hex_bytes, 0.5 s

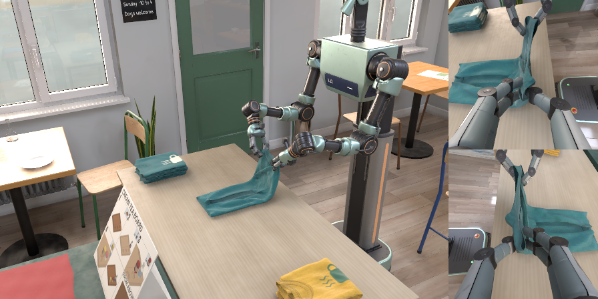R 143 878 1767, 16 73 -66, -89 -18 -41, 0, tips 0 -11 147, 12 6 147, -12 5 147. L 204 877 1634, -40 73 55, 89 17 41, 0, tips 0 6 146, 12 -6 147, -12 -6 148. Base. Camera 1035, -2 43 90, 100 4 0

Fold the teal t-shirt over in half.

8087F07F6800800800FFF8008008008008008008008008008128147FA800800800FFF8008008008008008008008008008BC801800
